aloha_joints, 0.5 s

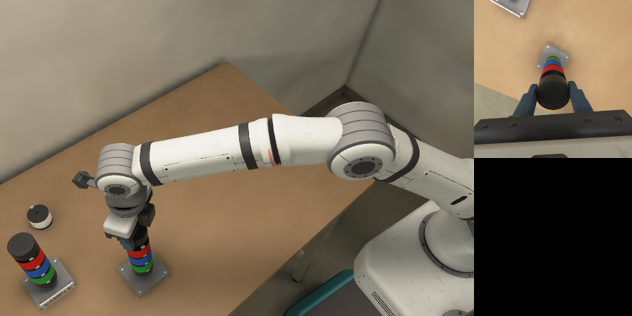R joints -59 55 54 0 71 -163, 431 606 209, 0 0 -100, 66 -75 1, 49. Torso joints 570. Camera 33 712 1009, 45 -39 -80, -56 -83 9
[-1.023, 0.959, 0.949, -0.005, 1.235, -2.837, 0.44, 0.570]

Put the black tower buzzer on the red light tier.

[-1.024, 0.967, 0.955, -0.004, 1.223, -2.736, 0.36, 0.570]
